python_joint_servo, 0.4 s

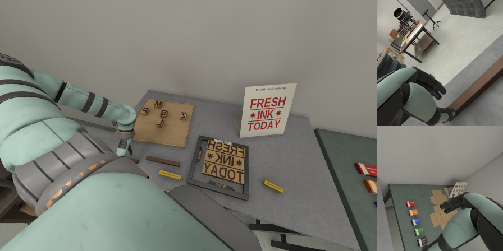R joints 154 79 -109 95 -128 131 -153, 398 -303 1460, 0 0 -100, 77 -64 0, 81, tips 13 -10 103, 18 89 104, 3 90 105. L joints -5 106 -43 125 129 -77 -120, 105 424 931, -1 0 -100, 91 41 -1, 26, tips 13 -20 105, 18 -59 105, 3 -59 106. Torso joints 349. Base. Head 35 50. Camera 71 46 1473, 50 37 -78, 58 -81 -2
right.servo_j([2.682, 1.370, -1.902, 1.663, -2.227, 2.290, -2.678])
right.gripper.move(0.081)
right.move_thumb(0.013, -0.010, 0.103)
right.move_index(0.018, 0.089, 0.104)
right.move_middle(0.003, 0.090, 0.105)
left.servo_j([-0.083, 1.853, -0.759, 2.186, 2.259, -1.347, -2.090])
left.gripper.move(0.026)
left.move_thumb(0.013, -0.020, 0.105)
left.move_index(0.018, -0.059, 0.105)
left.move_middle(0.003, -0.059, 0.106)
torso.move(0.349)
base.move(0.000, 0.000, 0.000)
head.move(0.619, 0.873)

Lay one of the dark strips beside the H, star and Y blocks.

left.servo_j([-0.093, 1.863, -0.764, 2.181, 2.251, -1.340, -2.133])
left.move_middle(0.004, -0.059, 0.105)
head.move(0.618, 0.872)
